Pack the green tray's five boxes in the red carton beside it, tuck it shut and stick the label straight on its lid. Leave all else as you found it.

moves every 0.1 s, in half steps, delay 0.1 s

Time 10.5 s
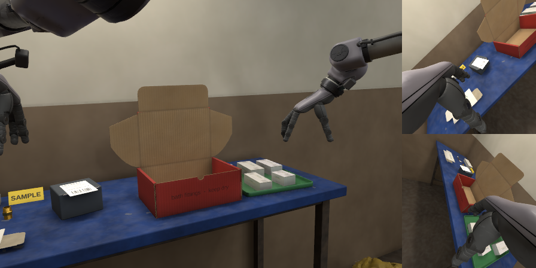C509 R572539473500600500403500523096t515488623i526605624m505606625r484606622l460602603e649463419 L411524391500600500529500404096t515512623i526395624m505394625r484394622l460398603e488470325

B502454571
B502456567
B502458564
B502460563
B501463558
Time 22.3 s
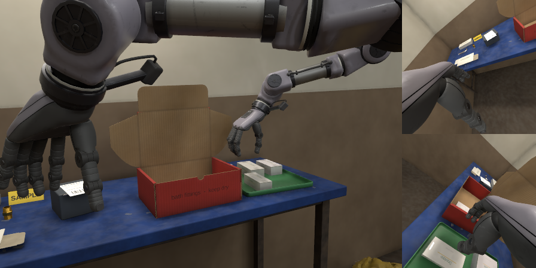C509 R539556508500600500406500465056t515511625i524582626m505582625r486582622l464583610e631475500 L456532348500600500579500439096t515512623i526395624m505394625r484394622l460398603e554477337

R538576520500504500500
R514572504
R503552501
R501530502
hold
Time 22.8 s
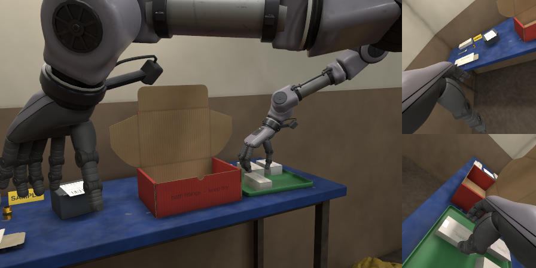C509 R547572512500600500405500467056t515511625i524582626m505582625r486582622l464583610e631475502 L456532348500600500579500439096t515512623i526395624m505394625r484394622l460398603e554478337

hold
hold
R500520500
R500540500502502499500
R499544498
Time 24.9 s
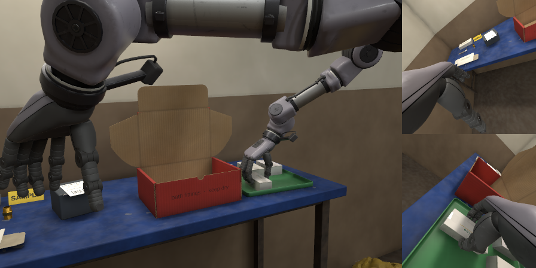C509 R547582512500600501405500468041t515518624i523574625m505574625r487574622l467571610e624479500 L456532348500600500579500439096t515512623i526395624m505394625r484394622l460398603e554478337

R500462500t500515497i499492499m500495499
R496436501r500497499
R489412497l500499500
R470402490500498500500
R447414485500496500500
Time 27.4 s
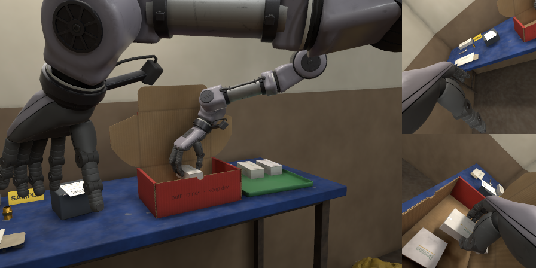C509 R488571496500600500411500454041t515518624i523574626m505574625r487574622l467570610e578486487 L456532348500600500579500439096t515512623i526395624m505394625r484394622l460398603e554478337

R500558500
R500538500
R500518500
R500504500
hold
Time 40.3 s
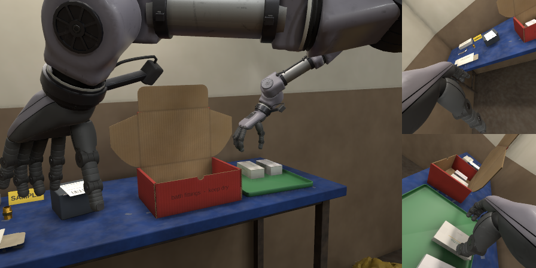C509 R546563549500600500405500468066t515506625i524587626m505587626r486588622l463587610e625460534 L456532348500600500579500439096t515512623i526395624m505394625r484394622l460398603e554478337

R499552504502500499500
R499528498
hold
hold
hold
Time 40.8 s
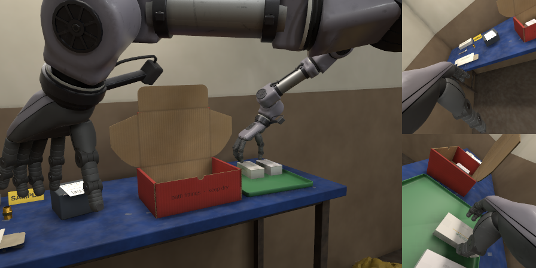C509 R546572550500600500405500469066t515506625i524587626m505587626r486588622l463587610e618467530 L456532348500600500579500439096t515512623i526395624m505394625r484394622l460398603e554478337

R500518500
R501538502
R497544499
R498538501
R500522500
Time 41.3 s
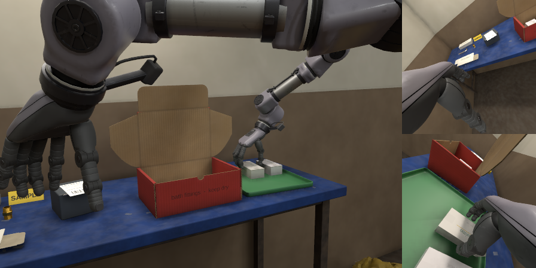C509 R546580550500600500405500469066t515506625i524587626m505587626r486588622l463587610e612471527 L456532348500600500579500439096t515512623i526395624m505394625r484394622l460398603e554478337

hold
hold
hold
Rt500501500i500499500m500498500r500498500l500499500
Rt500505500i500495500m500495500r500495500l501496500
hold
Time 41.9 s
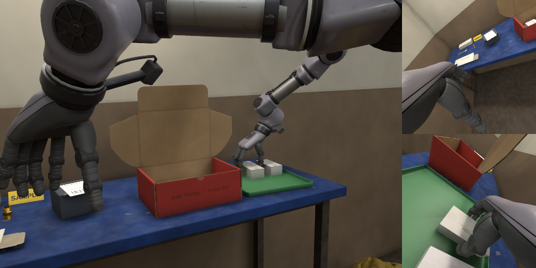C509 R546581550500600500405500469065t515506625i524587626m505586626r486587622l464586610e610472526 L456532348500600500579500439096t515512623i526395624m505394625r484394622l460398603e554478337

R500502500t500504500i500495500m500495500r500495500l501497500
Rt500504500i500495500m500494500r500495500l501497500
R500500500t500504500i500495500m500494500r500495500l501497500
Rt500499500i500495500m500499500r500495500l501497500
Rt500504500i500499500m500499499r500495500l501495500
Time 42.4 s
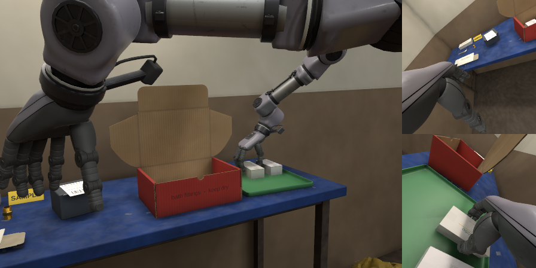C509 R546582550500600500405500469053t515511625i523579626m505579626r486579622l465580610e609473526 L456532348500600500579500439096t515512623i526395624m505394625r484394622l460398603e554478337

Rt501511499i500498500m500498499r500499500l501495500
Rt501517498i500495499m500496499r500499500
R500496500
R500476500t500516498i499492499m500494499l500501500
R500450500
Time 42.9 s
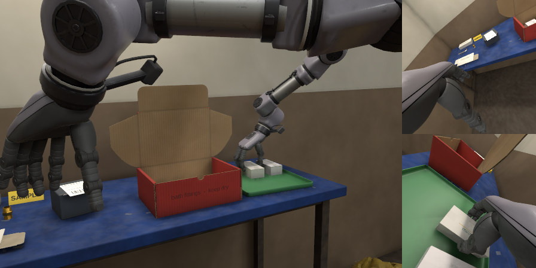C509 R546581550500600500405500469051t515513624i523579625m505579625r486578622l466576610e610472526 L456532348500600500579500439096t515512623i526395624m505394625r484394622l460398603e554478337

R499424498
R500406485l500501500
R499406465
R499418442498498501500
R496442420498496501500
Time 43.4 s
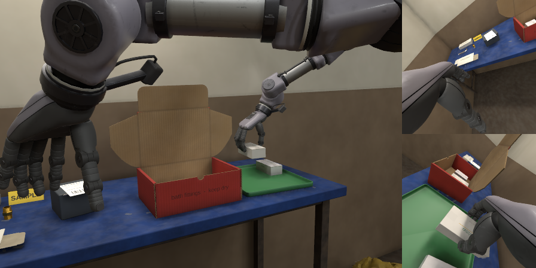C509 R546559545501600501405501468051t515513624i523579625m505579625r486578622l466577610e626461533 L456532348500600500579500439096t515512623i526395624m505394625r484394622l460398603e554477337

R496468407498494501500
R486488402498494501500
R473496399
R451500408500496500500
R434502422500494500500
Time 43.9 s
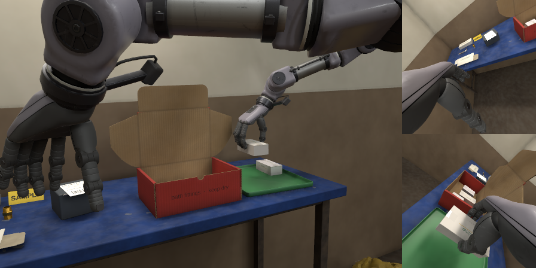C509 R542553520501600500407501464051t515513624i523579625m505579625r486578622l466577610e634465519 L457532348500600500579500439096t515512623i526395624m505394625r484394622l460398603e554478337

R418500439498494501500
R407500451498496501500
R403500459500496500500
R401500464
R404500467500496500500
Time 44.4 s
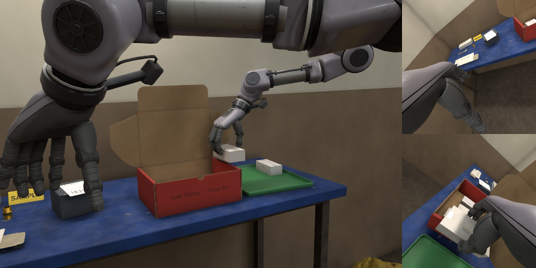C509 R518554505501600500408500460051t515513624i523579625m505579625r486579622l466577610e616482498 L456532348500600500579500439096t515512623i526395624m505394625r484394622l460398603e554478337

R402500468
R406500468501498502500
R418500471501498502500
R439498479500498500500
R460498487
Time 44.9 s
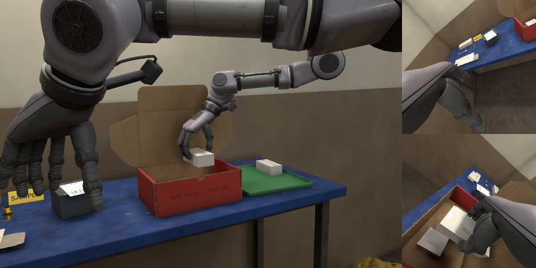C509 R494555497500600500409500458051t515513624i523579625m505579625r486579622l466577610e591487487 L456532348500600500579500439096t515512623i526395624m505394625r484394622l460398603e554478337

R481498493
hold
hold
hold
R500524500500498500500
R498550501500496500500
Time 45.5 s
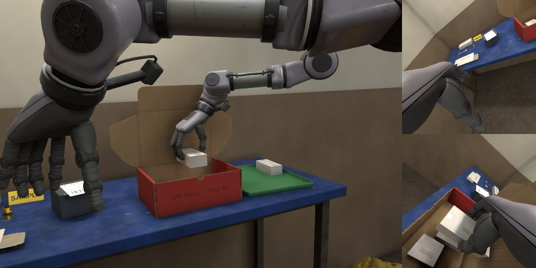C509 R490555496500600500410500457051t515513624i523579625m505579625r486579622l466577610e585487486 L456532348500600500579500439096t515512623i526395624m505394625r484394622l460398603e554478337

R498566501501494502500
R499568503501494502500
R501558502
R498538501
R498518501
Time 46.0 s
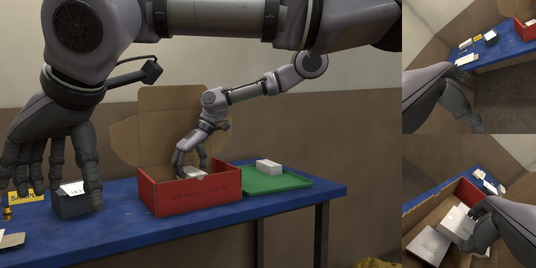C509 R490571496500600500411500454051t515513624i523579625m505579625r486579622l466577610e579486487 L456532348500600500579500439096t515512623i526395624m505394625r484394622l460398603e554478337

hold
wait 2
Rt501512499i500494499m500496499l500501500
R500498500t500504500i500498500m500499500r500499500
R500496500t500499500i500501500m500501500r500501500
R500492500
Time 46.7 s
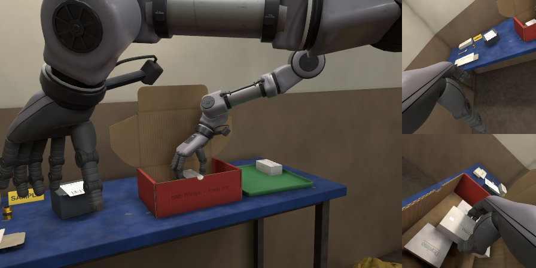C509 R490573496500600500411500454052t515512624i523579625m505579626r486579622l465578610e577486487 L456532348500600500579500439096t515512623i526395624m505394625r484394622l460398603e554478337

R504472501i500501500m500501500r500501500l500501500
R511452503t500499500i500501500m500501500r500502500l500502500
R533438511t500497500i500503500m500503500r500503500l499503500
R557434520i500505500m500505500r499506500l499505500
R580450528499502498500
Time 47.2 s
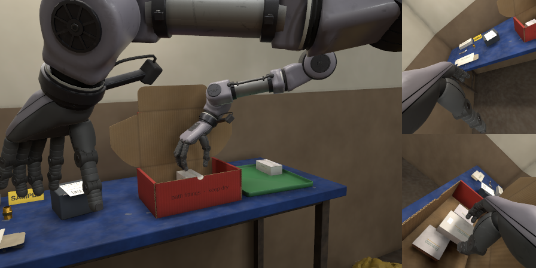C509 R495562497500600500411500454058t515509624i524582625m505582626r486582622l465581610e585487487 L456532348500600500579500439096t515512623i526395624m505394625r484394622l460398603e554478337

R594470532499504498500l499503500
R598486532
R600496534498502501500
R599500536498504501500
R600502538500504500500
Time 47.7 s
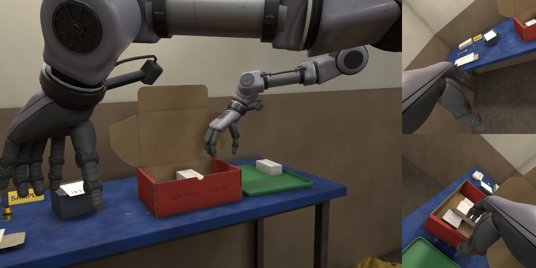C509 R520556506500600500410500456062t515508624i524585625m505585626r486586622l464585610e612483497 L456532348500600500579500439096t515512623i526395624m505394625r484394622l460398603e554477337

R596502546
R592502553499504498500
R583500564
R576500571500504500500
R567500582500504500500
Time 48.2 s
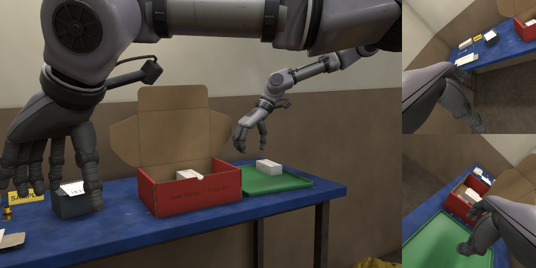C509 R545556520500600500409500459062t515508624i524585625m505585626r486586622l464585610e633468515 L456532348500600500579500439096t515512623i526395624m505394625r484394622l460398603e554478337

R558502587500504500500
R549502592
R545504593500504500500
R544512593
R543524591499504498500
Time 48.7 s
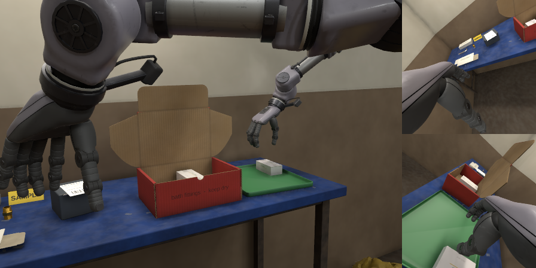C509 R560557544500600500407500463062t515508624i524585625m505585626r486586622l464585610e634449538 L456532348500600500579500439096t515512623i526395624m505394625r484394622l460398603e554478337

R530544570
R519564542500502500500
R509564514
R503552503
R500526500
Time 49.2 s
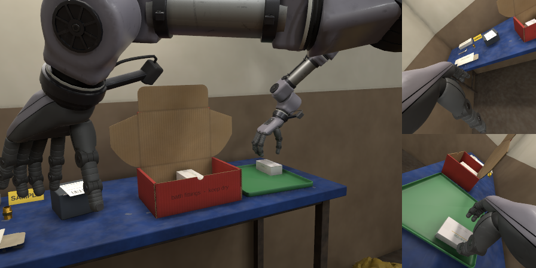C509 R566570557500600500407500464062t515508624i524585625m505585626r486586622l464585610e625455539 L456532348500600500579500439096t515512623i526395624m505394625r484394622l460398603e554478337

hold
hold
hold
R501520502
R501540502500502500500
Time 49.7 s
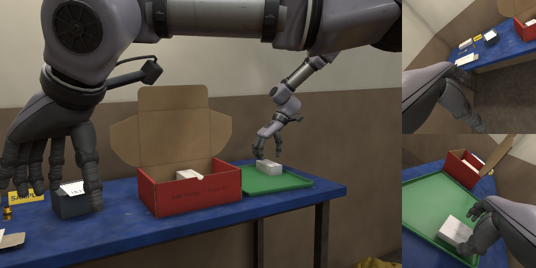C509 R566573558500600500407500464062t515508624i524585625m505585626r486586622l464585610e623458537 L456532348500600500579500439096t515512623i526395624m505394625r484394622l460398603e554478337

R497544499
R500538500
R501522502
R500508500
hold
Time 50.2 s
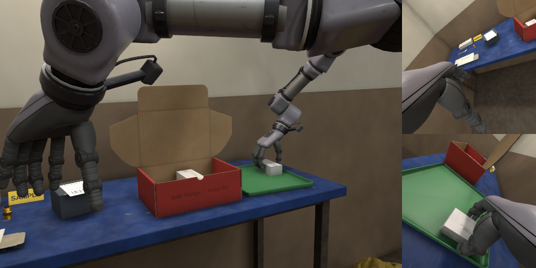C509 R566582558500600500406500465062t515508624i524585625m505585626r486586622l464585610e614466533 L456532348500600500579500439096t515512623i526395624m505394625r484394622l460398603e554478337

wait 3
Rt500504500i500497500m500496500r500497500l500498500
Rt500506500i500495500m500495500r500495500l501497500
Rm500495500l501497500
Rt500505500i500495500m500494500r500495500l501497500
Rt500504500i500495500m500494500r500495500l501497500
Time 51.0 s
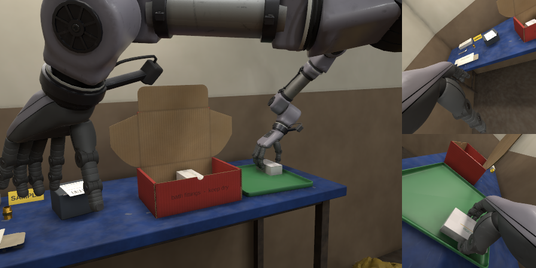C509 R566582558500600500406500465053t515513624i524581625m505581626r486582622l465582610e614467533 L456532348500600500579500439096t515512623i526395624m505394625r484394622l460398603e554478337

Rt500504500i500495500m500499500r500495500
Rt500501500i500499500m500499499r501494500l501497499
Rt501507499i500498499m500498499r500499500l501494499
Rt501513498i500495499m500496499r500498499
Rt501516498i500494499m500496499r500498499l501497500
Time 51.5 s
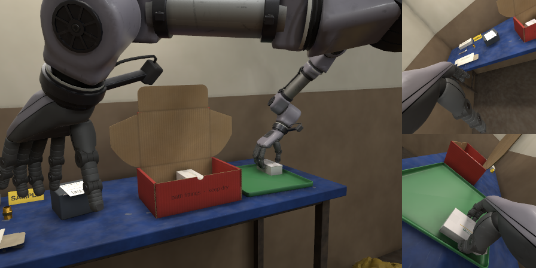C509 R566582558500600500406500465049t515513624i523578625m505578625r487577622l466576609e614466533 L456532348500600500579500439096t515512623i526395624m505394625r484394622l460398603e554478337

R500486500t500514498
R500464500t500515498i499492499m500494499r500498500
R500438500
R496414493
R488406474
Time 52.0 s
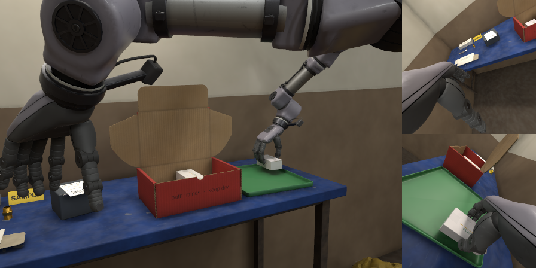C509 R566575558500600500406500465047t515515624i523577625m505577625r487577622l466574609e622461536 L456532348500600500579500439096t515512623i526395624m505394625r484394622l460398603e554478337

R481414453500498500500
R470434432
R461456416499498503500
R455474407499498503500
R452488406
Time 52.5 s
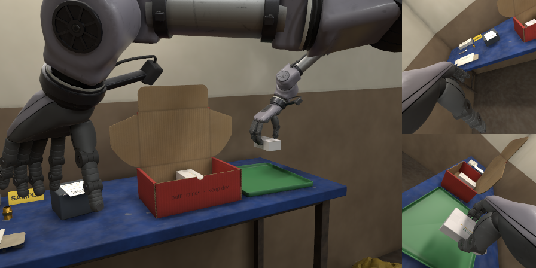C509 R560554544501600500407501464047t515515624i523577625m505577625r487577622l466574609e634446541 L456532348500600500579500439096t515512623i526395624m505394625r484394622l460398603e554478337

R447496410500498500500
R443500411501496502500
R435500418
R427500426498498501500
R417500434498498501500
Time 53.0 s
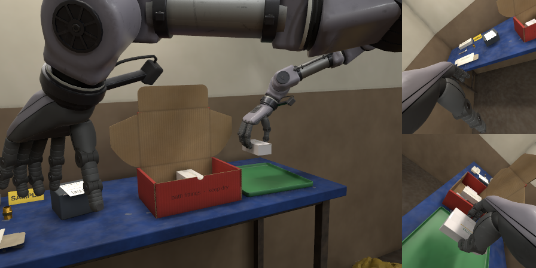C509 R545553520500600500408500462047t515515624i523577625m505577625r487577622l466574609e636465518 L456532348500600500579500439096t515512623i526395624m505394625r484394622l460398603e554478337

R413500443500498500500
R409500449
R405500456500498500500
R402500459
R405500463501498502500
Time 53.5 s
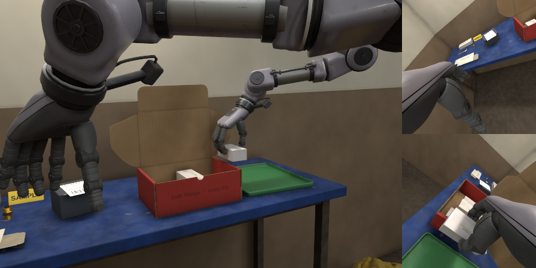C509 R521554505500600500408500460047t515515624i523577625m505577625r487577622l466574609e617482497 L456532348500600500579500439096t515512623i526395624m505394625r484394622l460398603e554478337

R405500463501498502500
R405500463500498500500
R405498463
R405498463500498500500
R409500463
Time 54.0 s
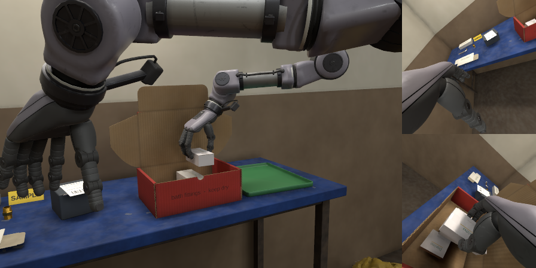C509 R494554494500600500409500458047t515515624i523577625m505577625r487577622l466574609e590487484 L456532348500600500579500439096t515512623i526395624m505394625r484394622l460398603e554478337

R418500467501498502500
R435500474
R457498482
R476498491
Rt499515498i500493500m500495499l499499500
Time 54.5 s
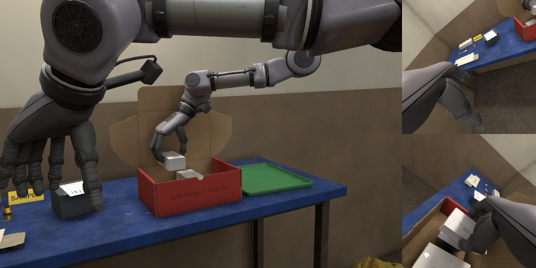C509 R475554486500600500410500457047t515515624i523577625m505577625r487577622l466574609e570485479 L456532348500600500579500439096t515512623i526395624m505394625r484394622l460398603e554478337

hold
hold
R500500500
R498512501
R498536501502498499500
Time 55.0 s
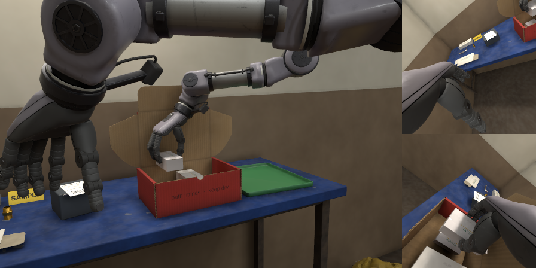C509 R474554486499600500410499457047t514515624i523577626m505577625r487577622l466574609e569485478 L456532348500600500579500439096t515512623i526395624m505394625r484394622l460398603e554478337

R499558503i500494499l499499500
R496570501500496500500t501515498l499499500
R497566503l499499500
R499550503l499499500
R500528500l499499500
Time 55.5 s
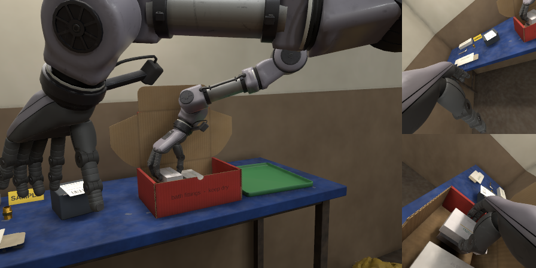C509 R473569486500600500411500455047t514515624i523577626m505577625r487577622l466574609e561482481 L456532348500600500579500439096t515512623i526395624m505394625r484394622l460398603e554478337

R500510500l499499500
Rl499499500
Rl499499500
Rl498499500
Rt500508499i500497499m500498499r500499500l499499500 Lt500497501i500503501m500503500r500504500l501502501
Rt500499500i500499500m500499500r500499500l500499500 L500498500t500494501i499507501m500507500r501507500l501505503
R502498499i500501500m500501500r500501500l500501500 L500496500t500491501i499509501m500510500r501509500l501507503
